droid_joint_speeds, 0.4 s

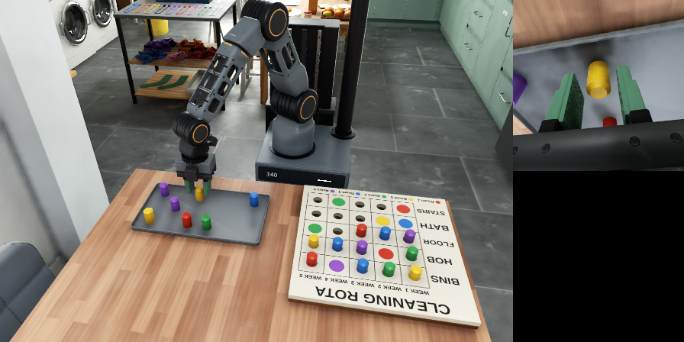R joints 32 19 115 0 46 -34, 398 -216 974, 0 0 -100, -4 100 0, 38. Torso joints 525. Base. Camera 1215 131 1665, -79 -18 -59, -21 98 -1

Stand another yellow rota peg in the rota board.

[0.00, 0.03, 0.01, 0.00, -0.04, 0.00, 0.60, 0.000, 0.000, 0.000, 0.000]
